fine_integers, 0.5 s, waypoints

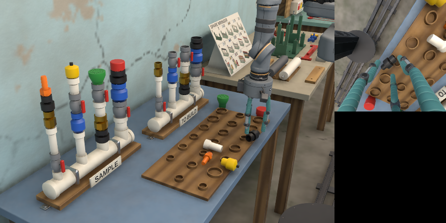R 321 261 831, 1 -1 -100, 25 97 -1, 62. Base. Camera -55 1526 1504, 46 -78 -43, -86 -51 0
32145,26137,83098,3885,31082,-104,6162,0,0,0

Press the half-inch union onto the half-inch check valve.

32112,25999,79079,4028,31119,4,6162,3,22,-1
